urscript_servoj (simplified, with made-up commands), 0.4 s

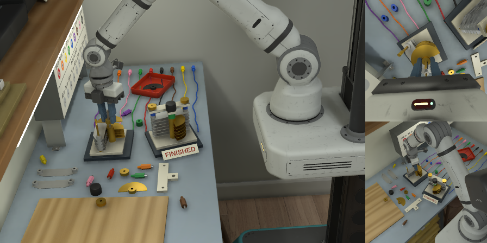R joints 8 41 97 -1 43 -72, 617 -80 107, -1 -1 -100, -90 44 1, 21. Torso joints 490. Base. Camera 374 1312 924, 1 -85 -52, -100 3 -6
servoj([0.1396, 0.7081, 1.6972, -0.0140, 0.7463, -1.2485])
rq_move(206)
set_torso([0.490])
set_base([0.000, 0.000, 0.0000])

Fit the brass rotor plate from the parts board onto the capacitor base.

servoj([0.1395, 0.7267, 1.6990, -0.0144, 0.7258, -1.2481])
rq_move(219)
